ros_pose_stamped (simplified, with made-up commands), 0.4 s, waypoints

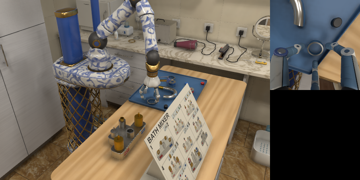R 434 -25 38, 0 1 -100, -2 -100 -1, 66, tips 0 -41 147, 35 20 146, -36 21 147. Base. Camera 959 -1096 810, -44 74 -52, 86 50 -2
pose: {position: {x: 0.4341, y: -0.0248, z: 0.0382}, orientation: {x: -1.000, y: 0.009, z: 0.002, w: 0.005}}
gripper: {position: 0.0661}
thumb: {thumb_x: 0.0000, thumb_y: -0.0410, thumb_z: 0.1465}
index: {index_x: 0.0355, index_y: 0.0202, index_z: 0.1462}
middle: {middle_x: -0.0358, middle_y: 0.0207, middle_z: 0.1465}
base: {forward: 0.0000, left: 0.0000, turn_left: 0.000}

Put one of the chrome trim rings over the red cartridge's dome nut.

pose: {position: {x: 0.4342, y: -0.0270, z: 0.0183}, orientation: {x: -1.000, y: 0.008, z: 0.003, w: 0.005}}
thumb: {thumb_x: 0.0000, thumb_y: -0.0411, thumb_z: 0.1467}
index: {index_x: 0.0361, index_y: 0.0206, index_z: 0.1461}
middle: {middle_x: -0.0359, middle_y: 0.0207, middle_z: 0.1465}
base: {forward: 0.0001, left: 0.0001, turn_left: 0.000}
